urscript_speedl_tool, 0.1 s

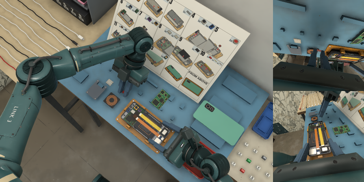R 79 819 155, -64 55 54, 63 -2 77, 64. L -39 822 300, -26 86 -45, 77 -9 -63, 13. Base. Camera 861, 1 94 34, 100 -1 0

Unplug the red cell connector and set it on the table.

speedl(in_tool([0.000, 0.000, 0.000, 0.00, 0.00, 0.00]), a=5) # right
rq_move(107) # right
speedl(in_tool([0.031, -0.009, 0.054, 0.00, 0.00, 0.00]), a=5) # left
rq_move(229) # left
set_base([0.000, 0.000, 0.00])
